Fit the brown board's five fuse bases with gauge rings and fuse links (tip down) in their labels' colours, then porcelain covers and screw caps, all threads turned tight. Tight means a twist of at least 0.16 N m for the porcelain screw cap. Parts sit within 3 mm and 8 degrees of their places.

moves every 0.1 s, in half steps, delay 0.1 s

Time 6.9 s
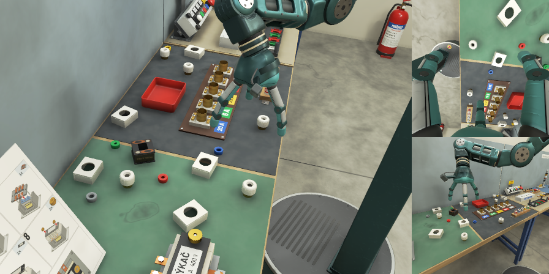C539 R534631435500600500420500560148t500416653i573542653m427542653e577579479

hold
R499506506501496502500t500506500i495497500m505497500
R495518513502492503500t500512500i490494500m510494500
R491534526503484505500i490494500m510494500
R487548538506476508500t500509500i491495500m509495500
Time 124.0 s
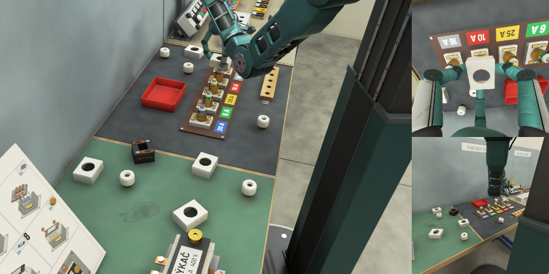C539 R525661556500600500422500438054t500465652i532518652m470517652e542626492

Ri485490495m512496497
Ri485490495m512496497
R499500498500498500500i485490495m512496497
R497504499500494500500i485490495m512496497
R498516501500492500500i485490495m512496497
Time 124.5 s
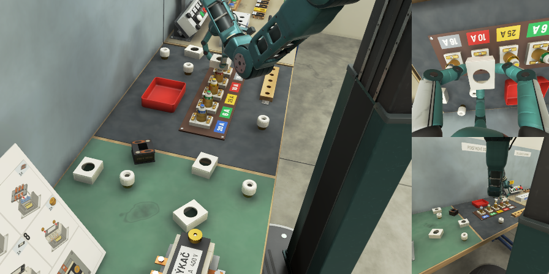C539 R525661556500600500423500437054t500465652i532518652m470517652e542627491

R500534500500494500500i485490495m512496497
R500544500i485490495m512496497
R500546500i485490495m512496497
R500538500i485490495m512496497
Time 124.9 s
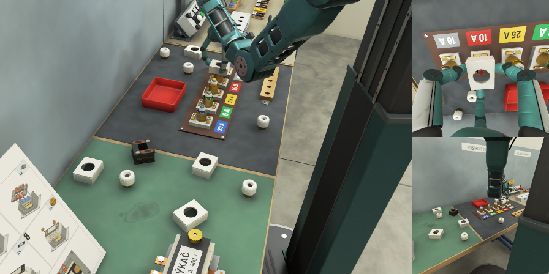C539 R525668556500600500425500434054t500465652i532518652m470517652e543628489

R500530500i485490495m512497497
R500522500i485490494m512497496
R502514499i485490494m512497496
R502506499i485490495m512497497
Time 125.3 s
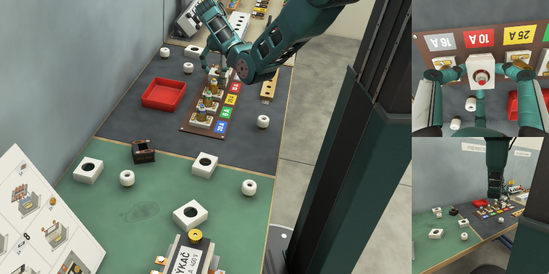C539 R525675557500600500425500434054t500465652i532518652m470517652e544629488

R500502500i486490495m512497496
Ri486490496m512497497
Ri486491496m512497497
Ri485490495m512497497
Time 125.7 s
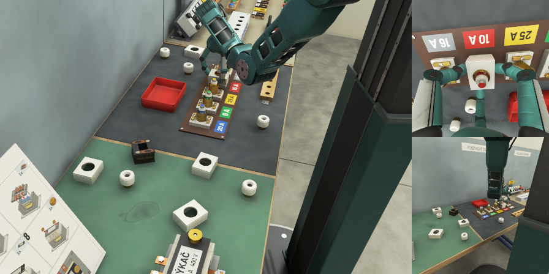C539 R525675557500600500425500434054t500465652i532518652m470517652e544629488

R499500498500498500500t500505499i492495498m506499499
Rt500499500i499500500m501500500
Ri501500500m499500500
Rt500498500i501501500m499501500
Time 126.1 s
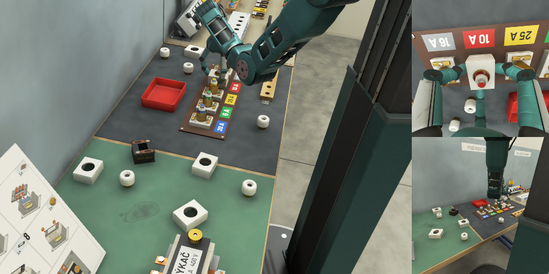C539 R525675556500600500425500433057t500464652i533519652m469518652e544629488

Rt500498500i501501500m498501500
R501498502t500497500i502501500m498501500
R500490500t500492500i507504500m492505500
R500478500t500491500i508504500m491505500
R495462493i505503500
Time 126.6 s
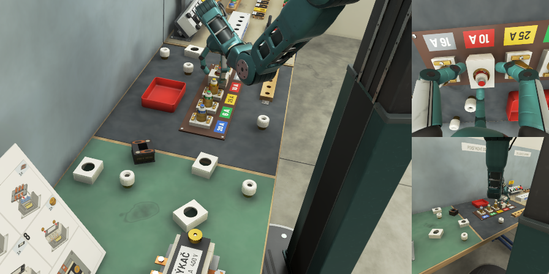C539 R525673556500600500425500434070t500456652i538522653m463521652e544629489

R489442484500496500500
R475440464500488500500
R459452441500480500500
R447472423498474501500
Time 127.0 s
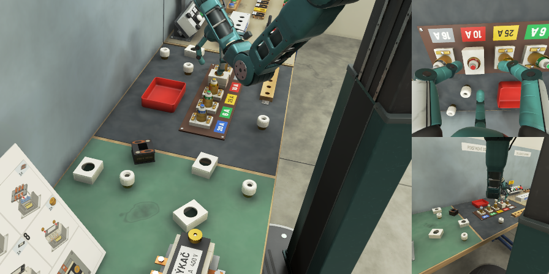C539 R519661549500600501431500427077t500453652i540523653m460523652e542630485

R441486414499472503500
R440498413499472503500
R441504414501472502500
R439504415501472502500
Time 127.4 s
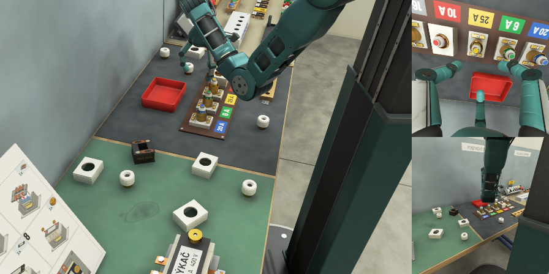C539 R506660530498600501448500414077t500453652i540523653m459523652e540634474

R439504415499472503500
R439504415498472501500
R441506414498472501500
R441504414499472503500
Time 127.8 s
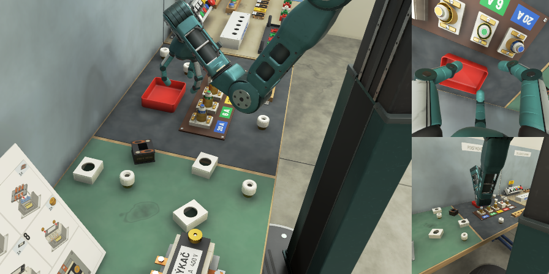C539 R493661511497600501468500405077t500453652i540523653m459523652e538636465

R438504414501472502500
R439504415501472502500
R439504415499472503500
R439504415499472503500
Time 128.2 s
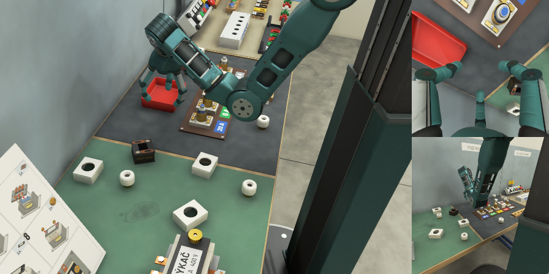C539 R480662492496600501489501401077t500453652i540523653m459523652e536636457

R441504414501472502500
R441504414501472502500
R438504414501470502500
R439504415501472502500
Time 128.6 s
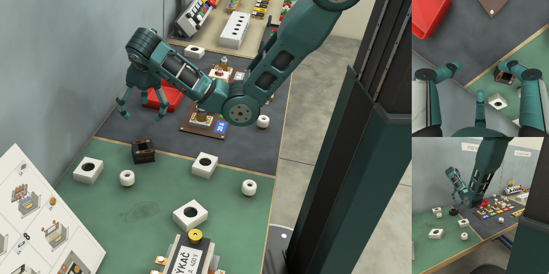C539 R466663473495600502511503401077t500453652i540523653m459523652e531634451

R439504415501472504500
R441504414501472504500
R441504414501472502500
R439506415501472502500
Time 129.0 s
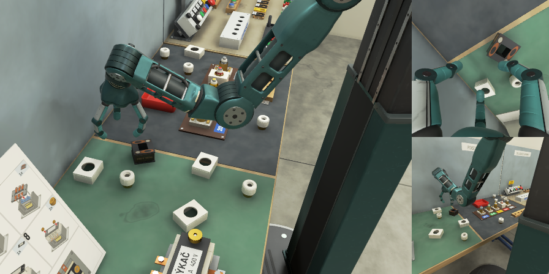C539 R453664454493600502532504405077t500453652i540523653m459523652e524631443

R442510419501472502500
R450516427501476502500
R460522442501482502500
R474524462499488503500
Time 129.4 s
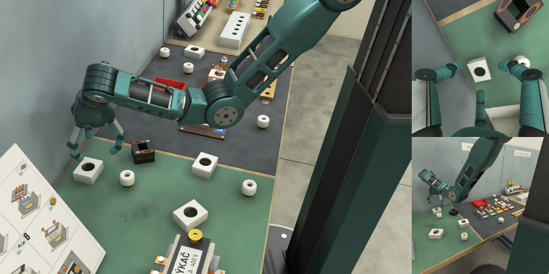C539 R442667438493600503548506412077t500453652i540523653m459523652e517626436

R489520484499494503500
R498516497
hold
hold
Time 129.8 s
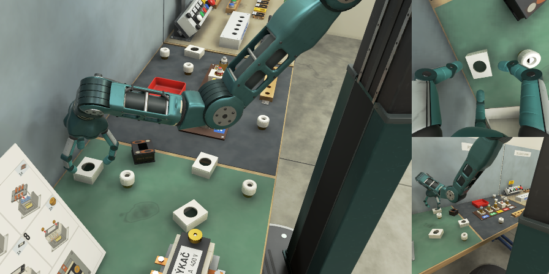C539 R440671436491600502550506414077t500453652i540523653m459523652e517626436

hold
R493504505501500497500
R486512507499500496500
R487522506498500497500
